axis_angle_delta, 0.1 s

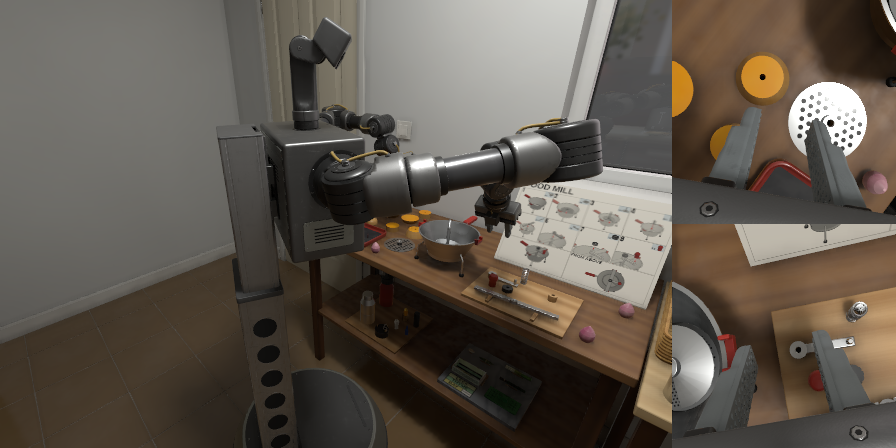R 598 -112 180, 45 24 -86, 46 -89 -1, 42. L 498 281 174, 29 -25 -93, -64 -76 0, 34. Base. Camera -154 -835 623, 28 87 -41, 95 -32 -2

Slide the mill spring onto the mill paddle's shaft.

right position: 2.3 -4.0 -4.1; rotation: -0.02 -0.04 -1.00 11.3
left position: 0.0 0.0 0.0; rotation: -0.65 0.62 -0.43 0.1
base: 0.0 0.0 0.0
